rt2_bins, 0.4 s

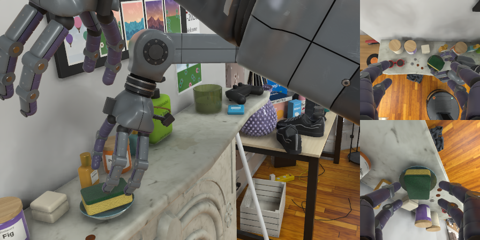R 700 329 80, 25 34 -91, -83 56 -2, 82, tips 22 -51 176, 22 51 176, -22 51 176, -22 -51 176. L 647 448 310, 44 0 -90, 0 -100 0, 132, tips 22 76 176, 22 -76 176, -22 -75 176, -22 75 176. Camera 251 774 417, 49 -80 -35, -86 -50 -7

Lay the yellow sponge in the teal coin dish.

0 84 128 161 128 128 128 117 128 128 128 128 128 128 128 128 128 128 128 128 128 128 128 128 128 128 32 128 128 128 128 128 128 128 128 128 128 128 128
